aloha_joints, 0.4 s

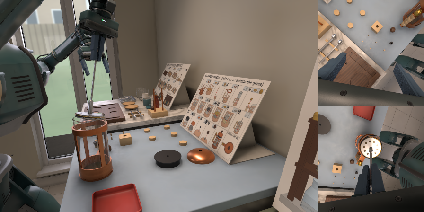R joints 133 9 -98 85 -37 105 136, 325 -2 374, -23 -14 -96, -83 -49 27, 5. L joints 118 92 -83 120 -61 98 -23, 325 342 310, 21 -36 -91, -86 -50 0, 98. Torso joints 361. Base. Camera 326 -680 367, 26 93 -24, 96 -29 -6
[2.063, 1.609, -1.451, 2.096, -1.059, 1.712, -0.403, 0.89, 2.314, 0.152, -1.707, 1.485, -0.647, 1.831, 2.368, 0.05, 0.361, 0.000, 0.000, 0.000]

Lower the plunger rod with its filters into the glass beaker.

[2.062, 1.609, -1.452, 2.095, -1.059, 1.711, -0.405, 0.89, 2.376, 0.268, -1.673, 1.699, -0.689, 1.692, 2.443, 0.00, 0.361, 0.000, 0.000, 0.000]
